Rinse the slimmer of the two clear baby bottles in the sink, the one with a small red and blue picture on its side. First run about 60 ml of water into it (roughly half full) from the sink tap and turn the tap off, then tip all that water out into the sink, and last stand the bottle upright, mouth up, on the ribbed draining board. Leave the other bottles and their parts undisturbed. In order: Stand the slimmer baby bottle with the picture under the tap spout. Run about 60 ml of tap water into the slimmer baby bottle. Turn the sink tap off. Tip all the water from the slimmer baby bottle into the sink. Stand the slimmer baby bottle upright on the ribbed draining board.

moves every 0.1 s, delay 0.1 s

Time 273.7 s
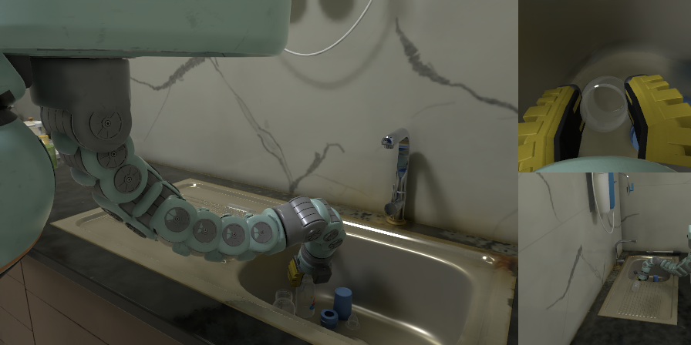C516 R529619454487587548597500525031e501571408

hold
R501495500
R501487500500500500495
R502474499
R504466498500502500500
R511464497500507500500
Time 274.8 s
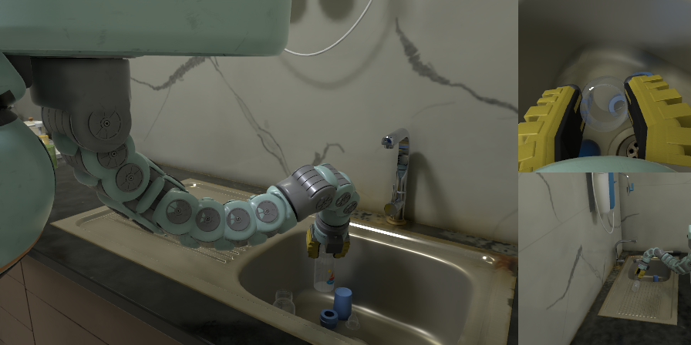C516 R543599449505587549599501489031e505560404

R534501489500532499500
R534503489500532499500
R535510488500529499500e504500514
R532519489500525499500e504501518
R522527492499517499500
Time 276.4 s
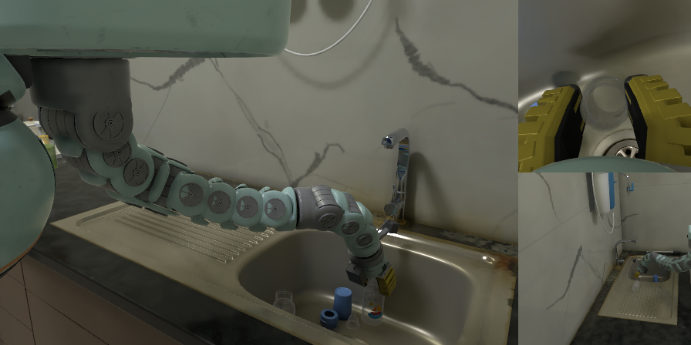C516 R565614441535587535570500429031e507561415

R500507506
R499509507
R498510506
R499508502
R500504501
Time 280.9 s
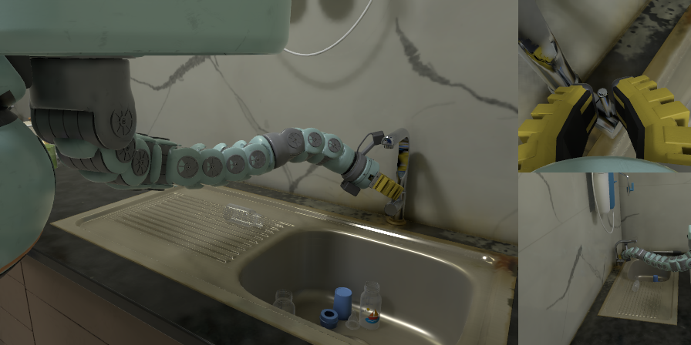C516 R578569467586550507508500400007e496546445

hold
hold
hold
hold
R499500503496500495500
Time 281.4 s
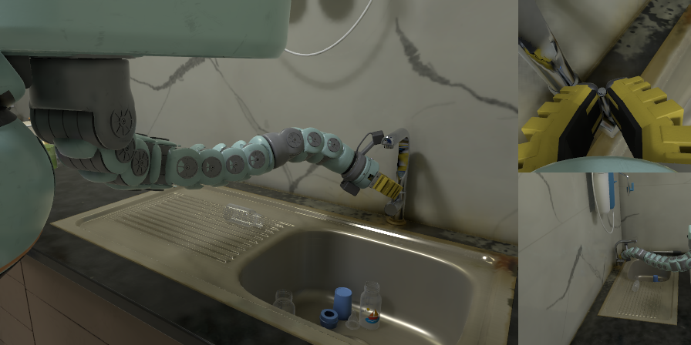C516 R578569467586550507508500400005e496546445

R496501504493500489500
R494502506490499485500
R493502507489499484500
R493503507489500484500
R494503507490500486500
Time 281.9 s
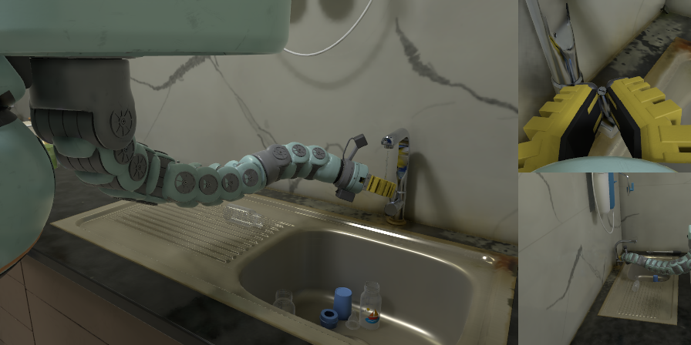C516 R575570469597525499505478402005e491559445

R495502506493500490500
R497501505496499494500
hold
hold
hold
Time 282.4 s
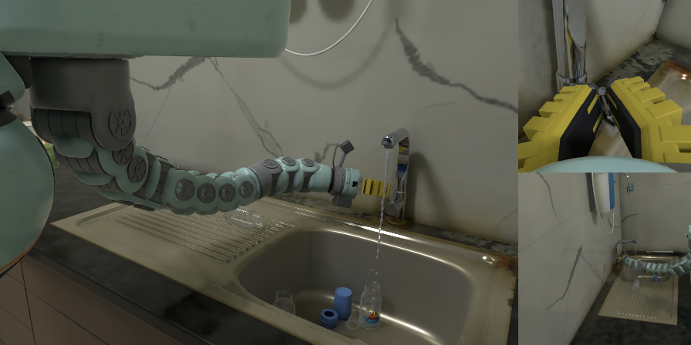C516 R574571469598517499504473404005e489563446

hold
hold
hold
hold
hold
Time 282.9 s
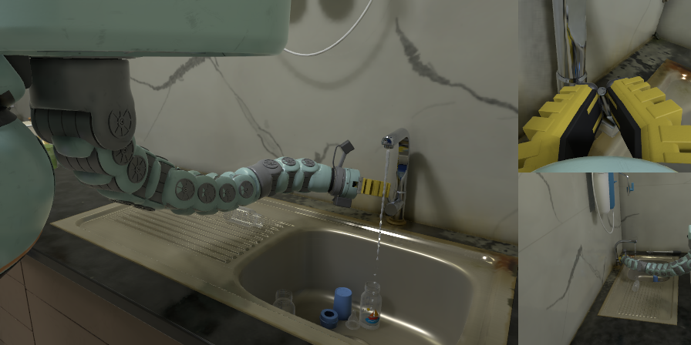C516 R574571469598517499504473404005e489563446

hold
hold
hold
hold
hold
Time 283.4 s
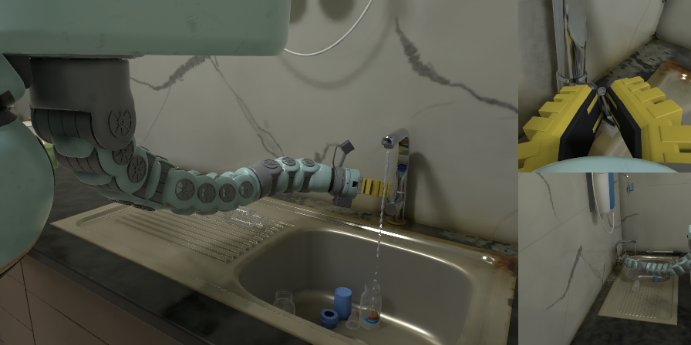C516 R574571469598517499504473404005e489563446

hold
hold
hold
hold
hold
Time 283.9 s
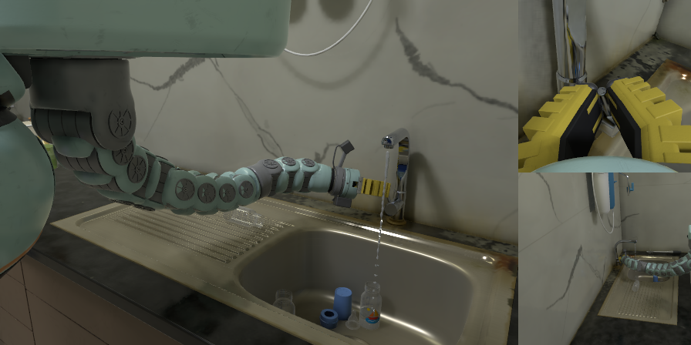C516 R574571469598517499504473404005e489563446

R500499502500500501500
R502498500504500506500
R505497499508500512500
R508496497510500514500
R508497496510500515500
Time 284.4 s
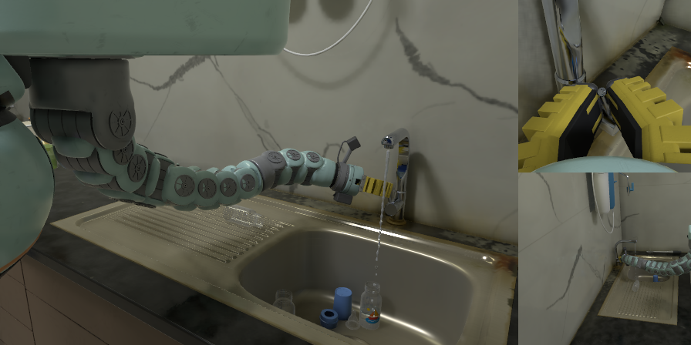C516 R575570468595531501506483402005e492557446

R508498496511499515500e511473499
R507499496511499515500e510470499
R506499497510500514500e512473500
R506500498508500512500e512475500
Re506485500
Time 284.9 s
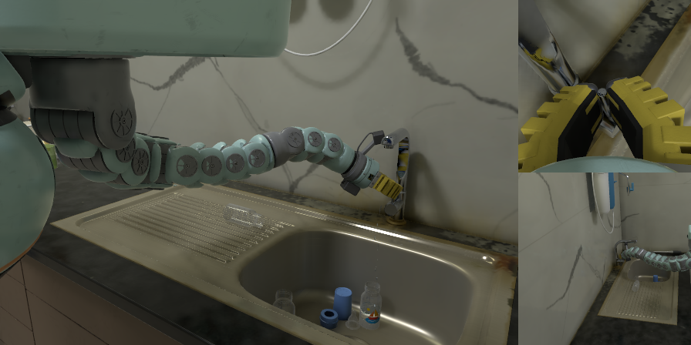C516 R578569467583555510509504400006e497543445

R503500499501500502500
hold
hold
R501499500
hold
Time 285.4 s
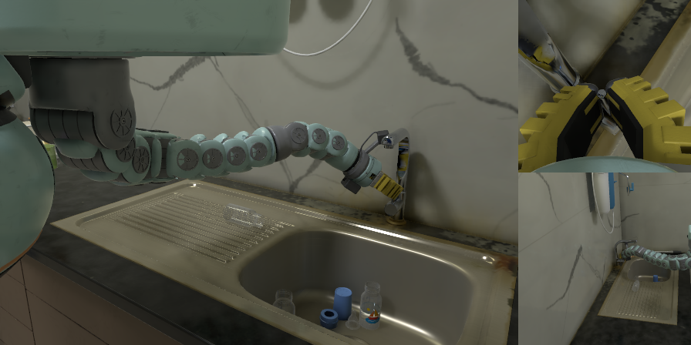C516 R578569467583556510509504400006e497541445

hold
hold
R501499500
hold
hold
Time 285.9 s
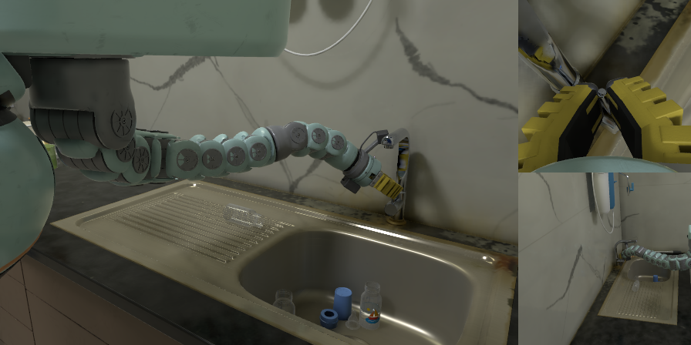C516 R578569467583556510509504400005e497541445

hold
hold
hold
hold
hold
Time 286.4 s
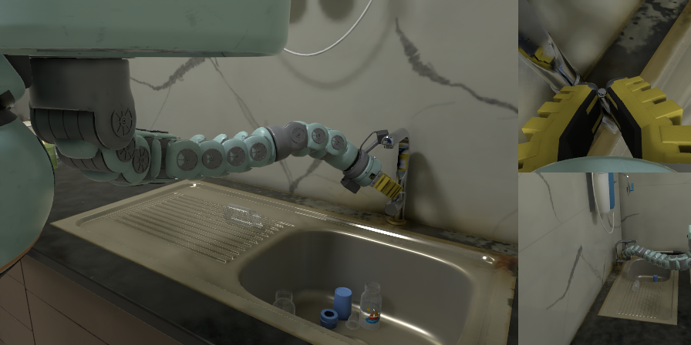C516 R578569467583556510509504400005e497541445

hold
R500499500500500500512
hold
hold
R501500500
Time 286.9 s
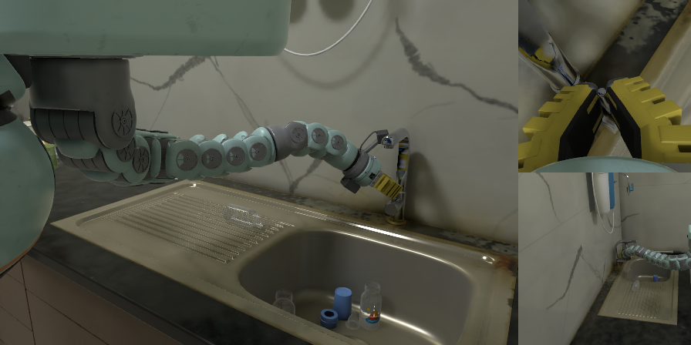C516 R578568467583556510509504400007e497541445

hold
hold
R498499500499500498500
R494497500497500495500
R490496503496499495538
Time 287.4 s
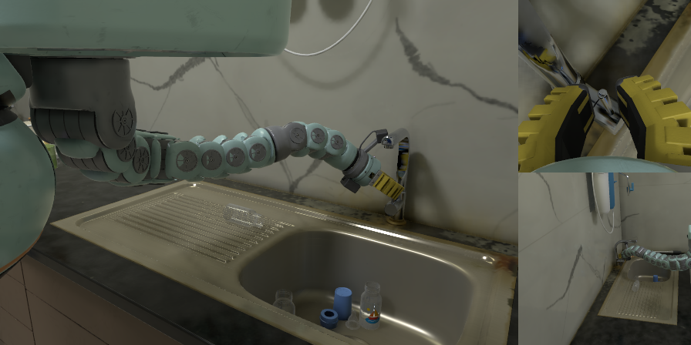C516 R577568467584553509509502400020e496543445

R489493508498495500500
R493495509502491506500
R499504505507488512500
R501516497512488514500
R499526485517491514500
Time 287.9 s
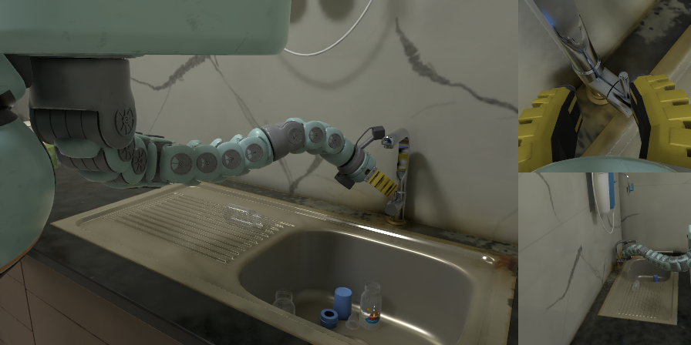C516 R574569469575561526523513404047e497541440

R495532478519495512500
R494529479516499508500
R495526483513502505500e499527470
R494525486512502505500e500531465
R492529482510503505500e500532462
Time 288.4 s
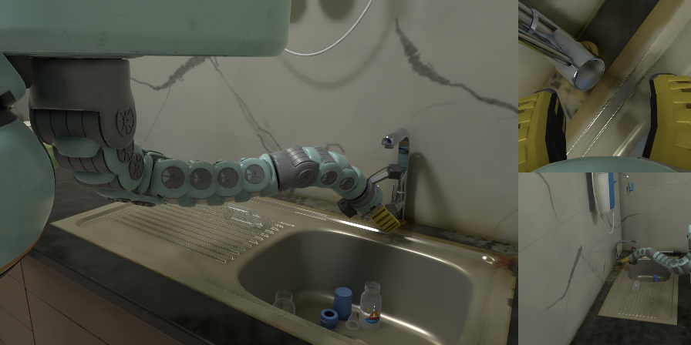C516 R571585457565561545520543412060e498554422

R489532480508503506500e498530460
R487534479506503506500e497528461
R486530478500502505500e497522466
R484523479491500504500e496511476
R482517483481497500500
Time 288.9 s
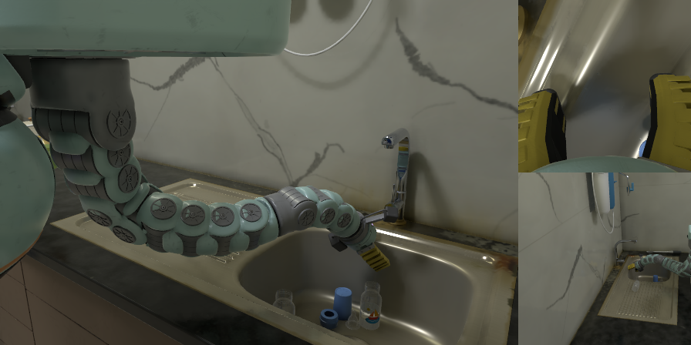C516 R564599447562566542513545411060e497566404

R479515486472495495500
R479522488471493493500
R484534487475493494500
R492536490483495496500
R499524496492498498500
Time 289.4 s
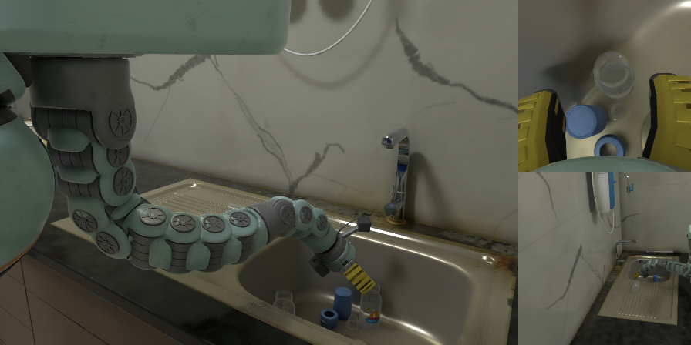C516 R555614440565574518525502403060e491571403

R502510500
Re500517502
R500500501
R503495501501500499500
hold
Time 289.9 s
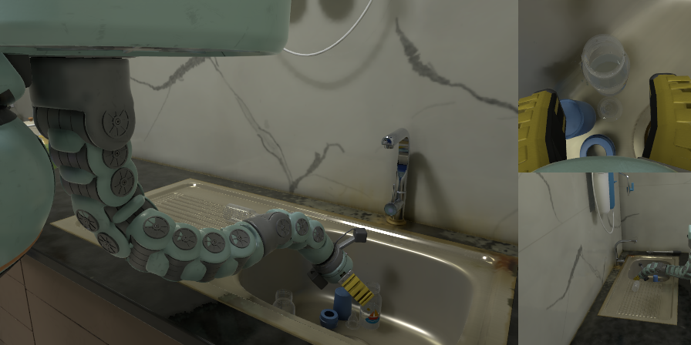C516 R555617441565574517526500403060e491576405

R501500499
R499500500
R500501501
R504505501
R508509502
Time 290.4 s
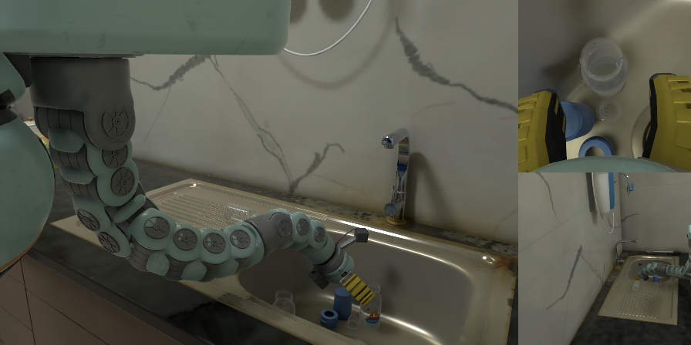C516 R556618440565574517525500403060e491577406

R512513503
R515516504
R515517504
R513516504500500500480
R511512502
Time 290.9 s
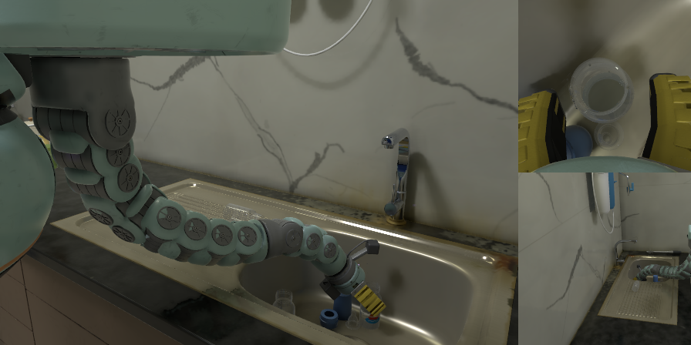C516 R564626442564575517525500403060e494577417

R508508502
R504504501
hold
hold
R500501499
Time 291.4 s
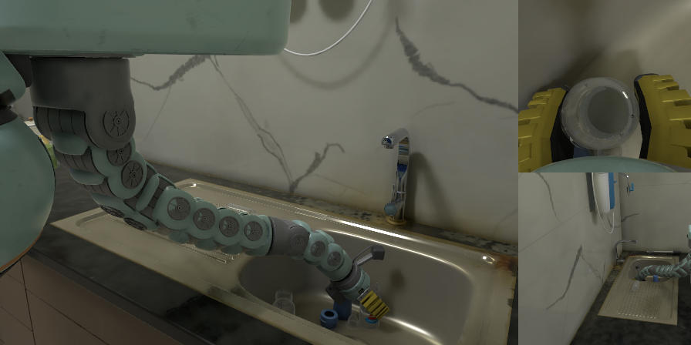C516 R566628443565574517526500403043e495576420

hold
R500501499500500500495
hold
hold
hold
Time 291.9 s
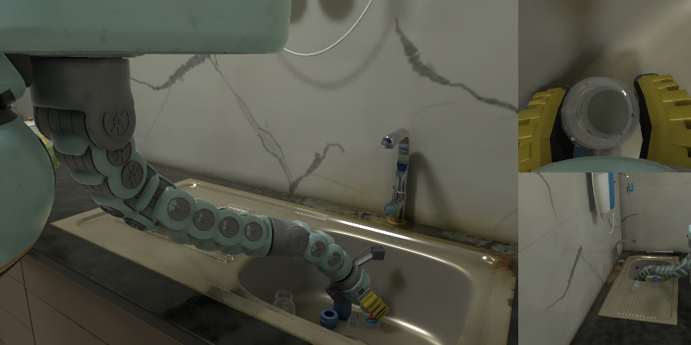C516 R566628443565574517526500403043e495576420

hold
hold
R500498500
R500492500e500491501
R500483500e500482501
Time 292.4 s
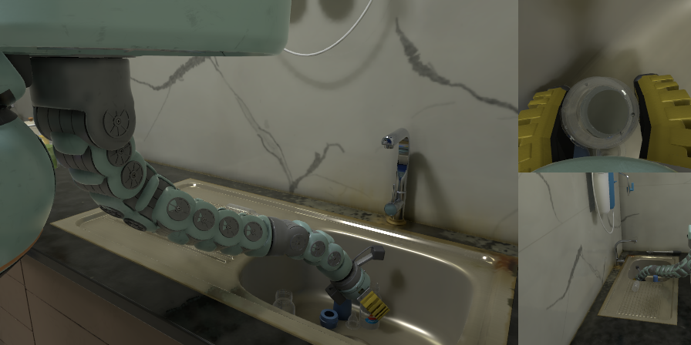C516 R565627442564575517525500403043e495575420

R501477501e500477500
R500477501e500477500
R500482500e500481501
R500490500e500489501
R500497500
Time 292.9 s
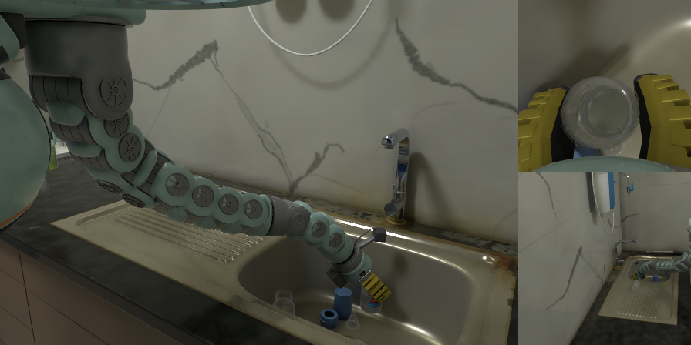C516 R566617443565574517525500403043e495565420

hold
hold
hold
R501494498499499500500
R502489495497498500500
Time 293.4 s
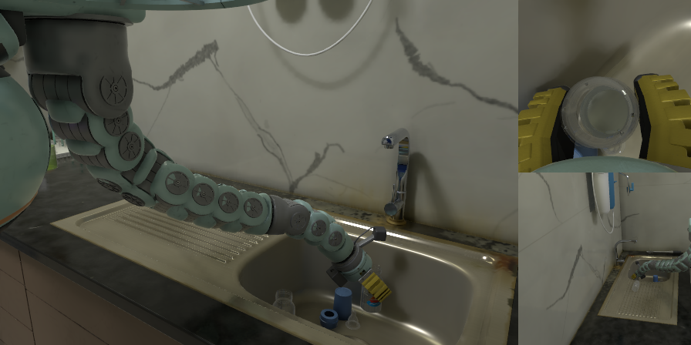C516 R566616442565574517526499403043e495565420

R505484484490496499500
R509482472483493497500
R514482459475489496500
R517486450470486496500
R516489456469482496500
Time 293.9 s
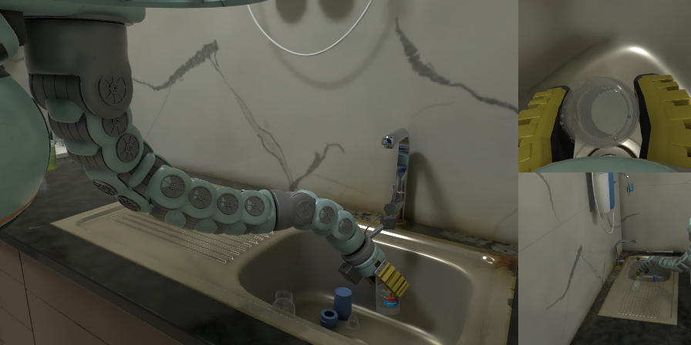C516 R571608426567575501540465415043e498562412

R514491467469479497500
R510495482470475498500
R508497492470472500500
R506499497471471502500
R506498498472472502500
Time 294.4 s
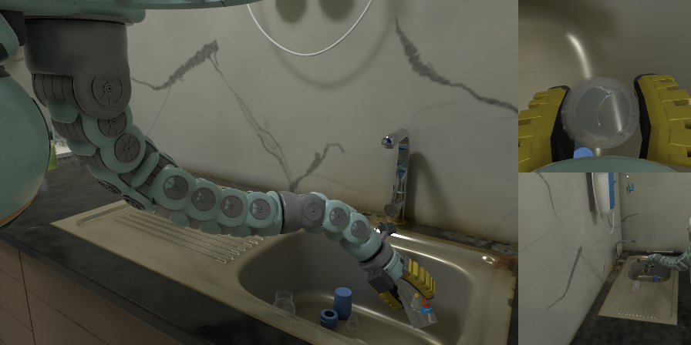C516 R577605416570571493569431478043e500562410

R506498498473473501500
R505498498474475501500
R505497500476478500500
R504496502479480499500
R504496503480481498500
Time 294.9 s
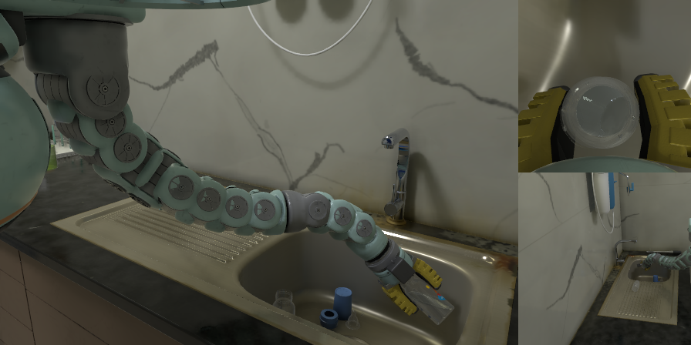C516 R579604416572569493567434534043e502562411

R504496502480482498500
R504495502480483498500
R504495503481484498500
R503494503483486497500
R502492503485488495500
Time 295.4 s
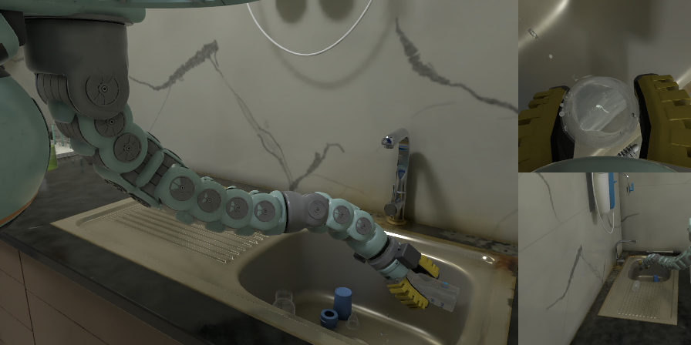C516 R581601417578562492546452575043e501562412

R501491503486490494500
R501490503487492494500
R501489504487492494500
R501489503488492493500
R501489503488493493500
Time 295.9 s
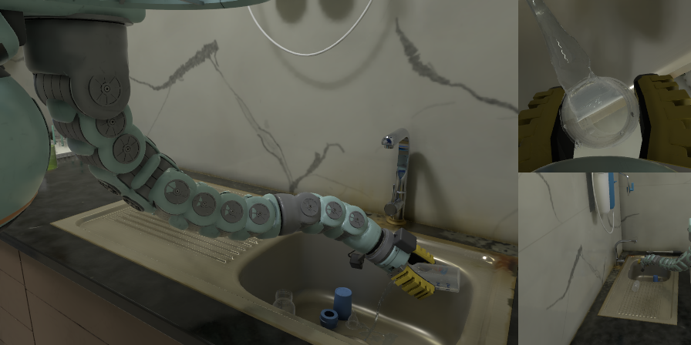C516 R582596419585552491530467589043e498564411

R500487503488494491500
R499479502490495486500
R498472501492497482500
R497465501494498478500
R496461501495500475500
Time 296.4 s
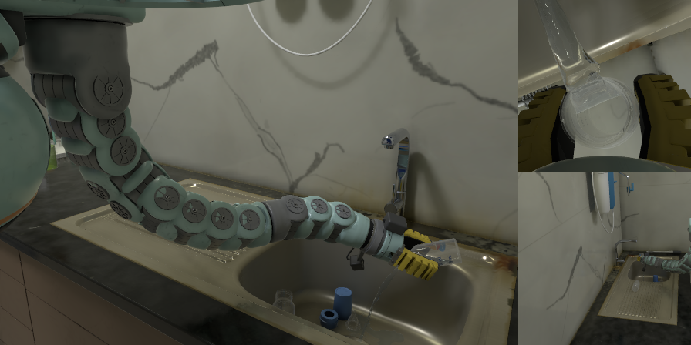C516 R581584419596526491515478596043e493568408

R496460501496500474500
R496464501497500476500
R497473501498500482500
R498482501498500488500
R499490500
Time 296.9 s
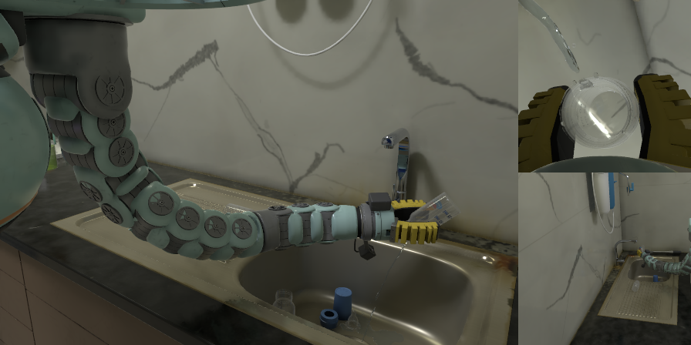C516 R579568420599489491507480598043e491571407

hold
hold
hold
hold
R498501503507499501500
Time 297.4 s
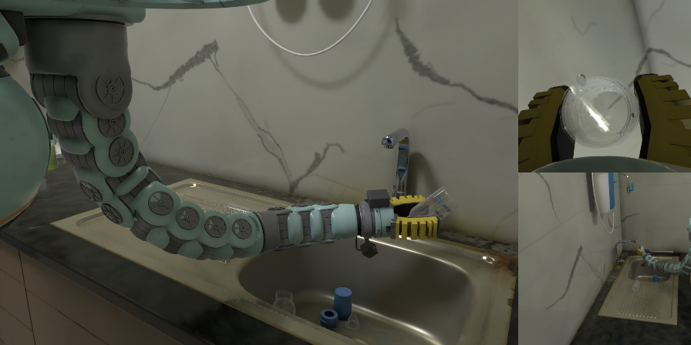C516 R579567420599488491507480598043e491571407

R495502505515498502500
R491503508527498505500
R488504510538497507500
R486504513544497508500
R486505515546497508500
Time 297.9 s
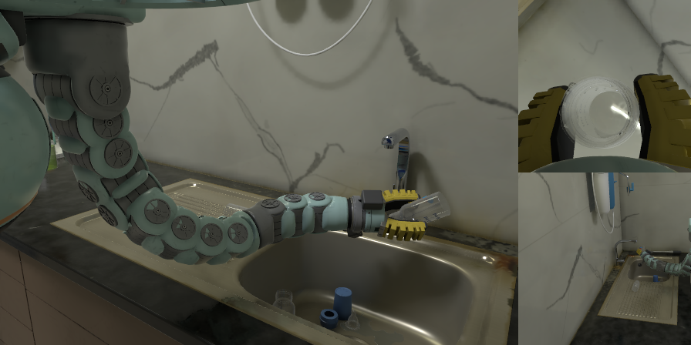C516 R574568425600502492507432573043e488572407

R485504517548497509500
R484504520548498509500e487505513
R482503526548500510500e485503523
R480501533549502511500
R479500537548503512500
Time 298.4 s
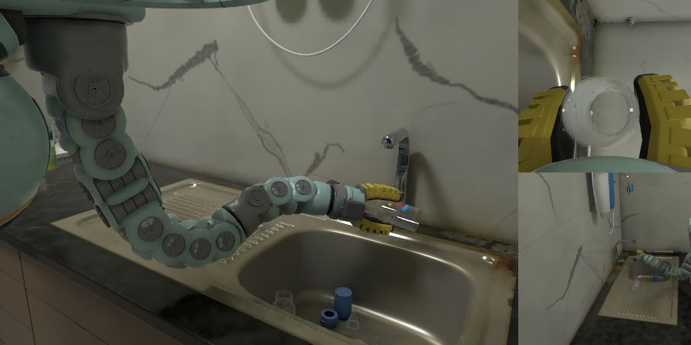C516 R564570438598522505522403493043e481574416

R479501537547504512500
R479501537546503512500
R477500537544503512500
R473499536538502512500
R467498536530500512500
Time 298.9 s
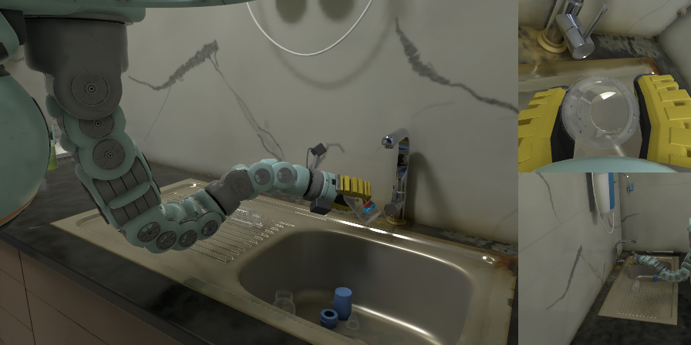C516 R550570460591533524538451422043e470570431

R461497534521498512500
R456496533514496512500
R454495533510495512500
R454495534509494512500e468483517
R454494535509494512500
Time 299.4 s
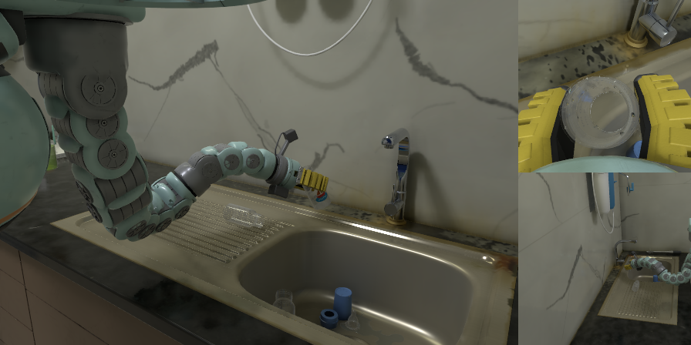C516 R529568476581544538551480416043e453563440

R453495534509494512500
R452496531507494511500
R451498528504493510500
R449501524499491509500
R447503521495490508500
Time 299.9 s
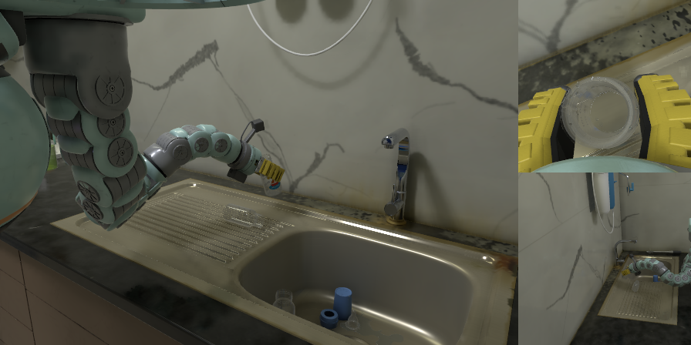C516 R502566492566554552563499422043e438556444

R445504520493489508500
R443504520492488508500
R444504519493488507500e474486503
R446505518493489507500
R454509515494490506500
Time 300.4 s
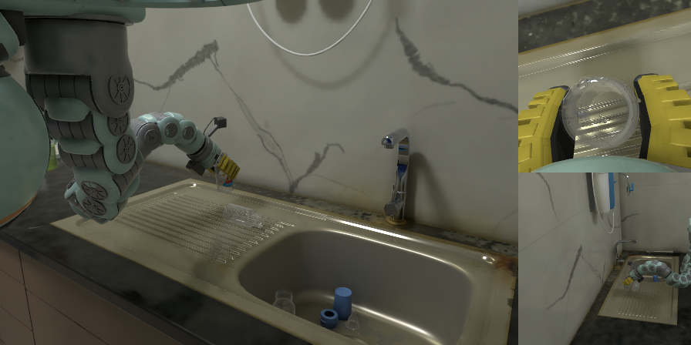C516 R473568502546569556577499437043e424550446

R464513512495493504500
R476520508496496503500
R485523505498498502500
R493519502
R496513501
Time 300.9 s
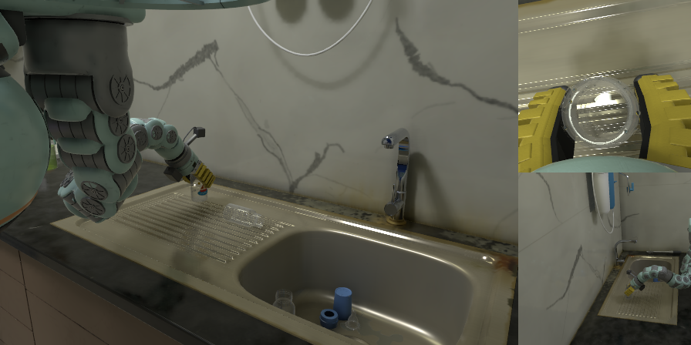C516 R460578506539574555582500442043e420553445

R498507501
hold
hold
hold
hold
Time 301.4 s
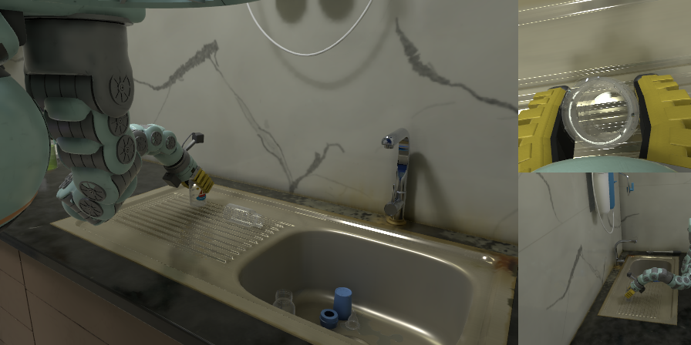C516 R460580506539574555582500442043e420554444

R500502500
R500504500
R500505500
R501504500
R501504500
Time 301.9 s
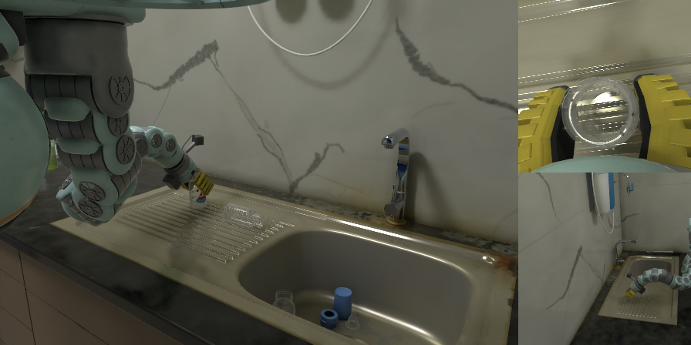C516 R460582506539574555582500442043e420555444

R500504500
R500500500
hold
hold
hold
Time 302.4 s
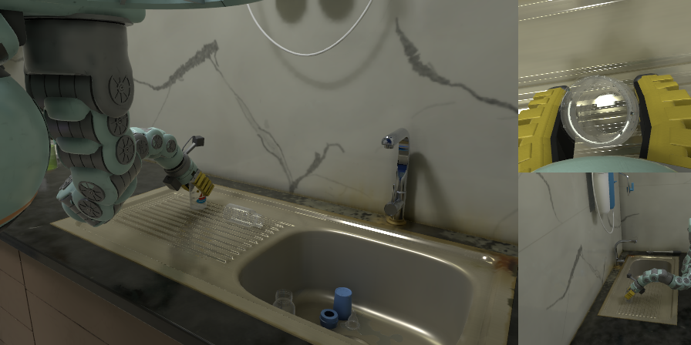C516 R460582506539574555582500442043e421556444

hold
hold
R500500500500500500524
hold
hold
